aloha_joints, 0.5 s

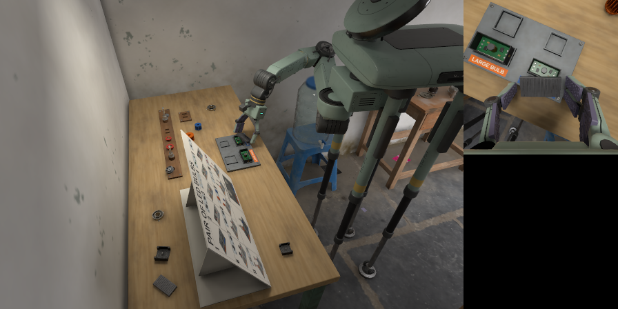R joints 104 107 -70 141 -68 65 7, 555 -81 913, 34 21 -92, 55 -83 1, 86. Torso joints 598. Base. Camera 679 900 1657, -5 -76 -65, -100 9 -3
[1.819, 1.876, -1.230, 2.468, -1.182, 1.135, 0.124, 0.71, 0.598, 0.000, 0.000, 0.000]

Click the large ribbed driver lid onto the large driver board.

[1.819, 1.875, -1.230, 2.470, -1.183, 1.134, 0.124, 0.51, 0.598, 0.000, 0.000, 0.000]
